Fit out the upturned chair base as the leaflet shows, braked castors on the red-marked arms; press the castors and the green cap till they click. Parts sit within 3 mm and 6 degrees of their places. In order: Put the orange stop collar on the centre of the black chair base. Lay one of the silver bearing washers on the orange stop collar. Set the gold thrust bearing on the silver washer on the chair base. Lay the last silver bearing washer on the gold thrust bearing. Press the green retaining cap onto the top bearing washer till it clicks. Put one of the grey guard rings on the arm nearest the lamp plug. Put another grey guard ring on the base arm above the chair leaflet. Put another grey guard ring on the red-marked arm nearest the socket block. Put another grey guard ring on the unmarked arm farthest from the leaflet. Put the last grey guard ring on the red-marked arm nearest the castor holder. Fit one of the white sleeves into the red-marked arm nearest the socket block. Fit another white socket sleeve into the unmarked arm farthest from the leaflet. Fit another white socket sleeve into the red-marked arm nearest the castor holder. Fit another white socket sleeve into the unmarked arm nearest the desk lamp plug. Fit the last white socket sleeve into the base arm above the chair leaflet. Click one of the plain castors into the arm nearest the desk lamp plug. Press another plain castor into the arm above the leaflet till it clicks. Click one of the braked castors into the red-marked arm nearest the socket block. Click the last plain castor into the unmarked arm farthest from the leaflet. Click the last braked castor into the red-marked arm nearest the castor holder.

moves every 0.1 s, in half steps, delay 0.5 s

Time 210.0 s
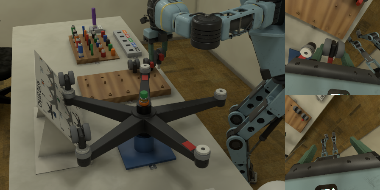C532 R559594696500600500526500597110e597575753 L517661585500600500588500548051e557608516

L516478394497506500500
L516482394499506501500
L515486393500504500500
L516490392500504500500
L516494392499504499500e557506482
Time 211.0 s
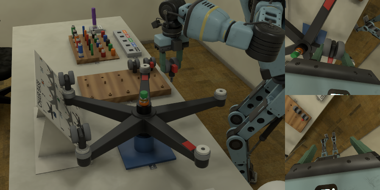C532 R559594696500600500526500597110e597575753 L526648527500600500592500540051e596607494

L516500392499504499500e517506498
L516498392499506501500
L515500393499506501500
L516500392497504500500
L513498394499504499500
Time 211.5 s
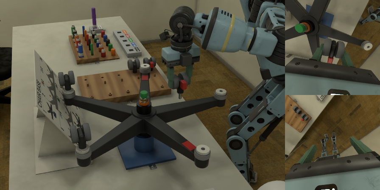C532 R559594696500600500526500597110e597575753 L531647497500600501593500536051e606609492

L513498400500504500500
L511498410499504501500
L509498434497504500500
L504500461
L498498480
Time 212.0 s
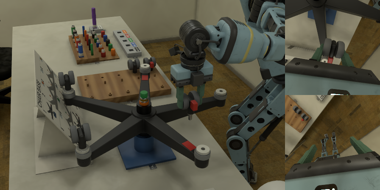C532 R559594696500600500526500597110e597575753 L536648467500600500595500531051e606608492

L497498491
hold
L500500500
L500500500
hold
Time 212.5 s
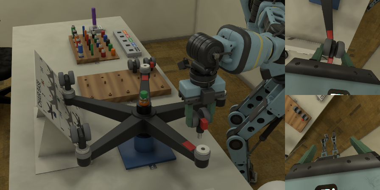C532 R559594696499600500526500597110e597575753 L539647449501600500596499529051e599607493

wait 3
L507508488501500501500
L514518476
L513518479501500501500
L507516490
L503516497
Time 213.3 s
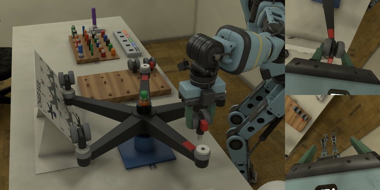C532 R559594696500600500526500597110e597575753 L539647448501600500596500529051e599607493

L500518500
L499512501
hold
hold
hold
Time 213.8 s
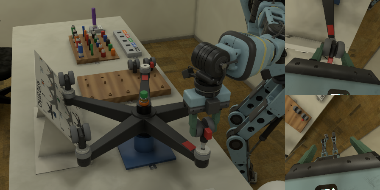C532 R559594696500600500526500597110e597575753 L541652444500600501596500528051e600607493

L500518500
L500534500
L500536500
L500528500
L500528500
hold
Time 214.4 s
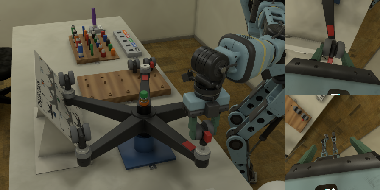C532 R559594696500600500526500597110e597575753 L541654444499600501596500529051e600608493

hold
hold
L500514500
L500500500
L500498500
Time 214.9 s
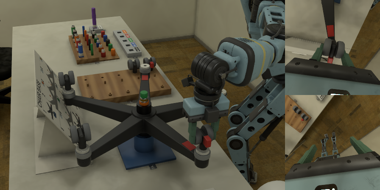C532 R559594696499600500526500597110e597575753 L541658444499600501596501529051e600608493

hold
hold
hold
L499498501499500499510
hold
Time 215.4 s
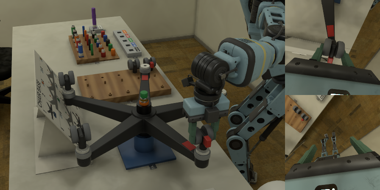C532 R559594696500600500526500597110e597575753 L541658444499600501596501529051e601608493

L500498500
hold
hold
hold
hold
L500486500
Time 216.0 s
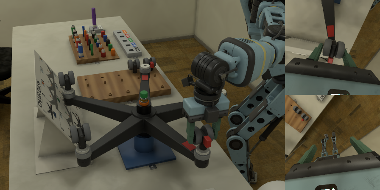C532 R559594696499600500526500597110e597575753 L541657444499600501596501529061e600608493

L500470500
L499454501e489502500
L498444507
L490452536
L484470567499500499500
L477484590
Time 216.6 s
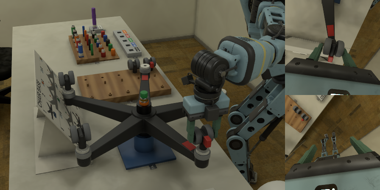C532 R559594696500600500526500597110e597575753 L541654444499600501596500529061e600607493

L473492602
L472496608
L472500611e504508499
L472502611
L471502609
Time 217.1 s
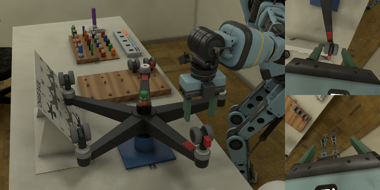C532 R559594696500600500526500597110e597575753 L538644457499600500596501529061e604608492

L471502609
L471502609
L471502609
L471500609500502500500
L471500609
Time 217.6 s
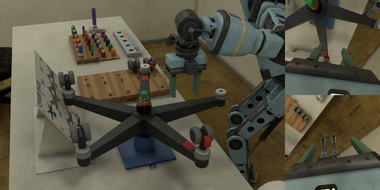C532 R559594696500600500526500597110e597575753 L530643486499600500596501529061e604608492

L472502608
L472504608
L471506607
L471508607
L472512608e430490533
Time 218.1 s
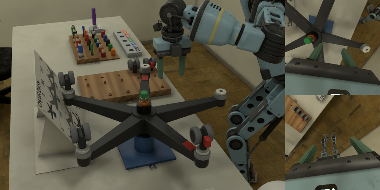C532 R559594696500600500526500597110e597575753 L522643516500600499596501528061e593607494

L474518607
L471520604
L471528604
L473532602
L475536602
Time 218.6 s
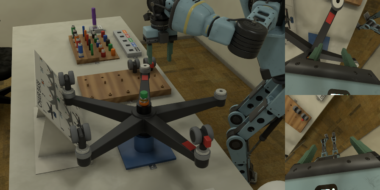C532 R559594696500600500526500597110e597575753 L514645546500600499596500528061e575606502

L474540601e439504563
L474542598
L476546597
L476550597
L474552595
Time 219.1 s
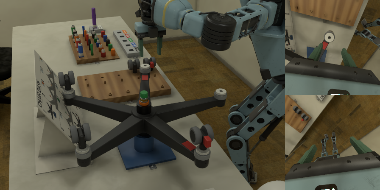C532 R559594696500600500526500597110e597575753 L507653575500600500596500528061e556606517

L476552594
L476552594e465520588
L476550594e470518591
L476550594e476522594
L477550590
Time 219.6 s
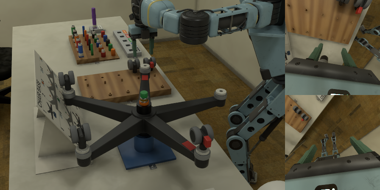C532 R559594696500600500526500597110e597575753 L500665602500600499596500528061e541611537

L479544583
L484532559
L490518536
L495508515
L498504507
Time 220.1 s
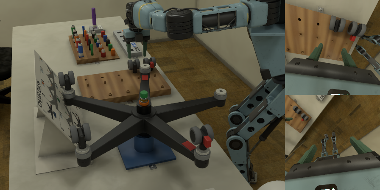C532 R559594696500600500526500597110e597575753 L493679627500600499596500528061e533617563

hold
hold
hold
hold
hold
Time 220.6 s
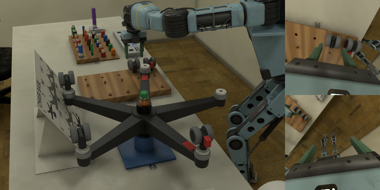C532 R559594696499600500526500597110e597575753 L490685637500600500596500528061e533620574

L500516500
L500534500
L500550500
L500554500
L500544500
L500528500
L500512500
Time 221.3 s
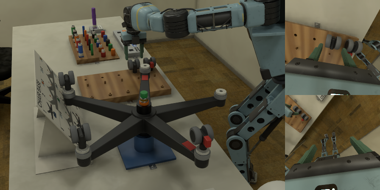C532 R559594696500600500526500597110e597575753 L490688637500600500596500528061e533622574

L500504500
hold
L500500500501498499477
Le499492501
L500500500500500500500
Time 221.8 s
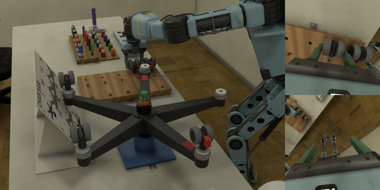C532 R559594696500600500526500597110e597575753 L490698637500600500596500528061e534627576

hold
hold
hold
L500490500
L500478500
L499462499
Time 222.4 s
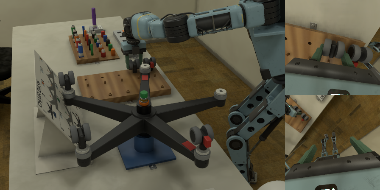C532 R559594696500600500526500597110e597575753 L490698637500600500596500528051e534626576

L502450493
L509446469
L523450443
L531448422
L535446415
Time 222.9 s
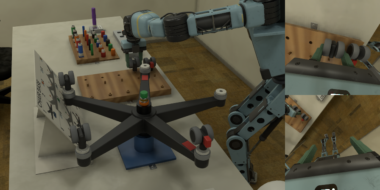C532 R559594696500600500526500597110e597575753 L490694637500600500596500528051e534624575

L538446412e522466403
L541448412
L544452412
L550456412
L552458413
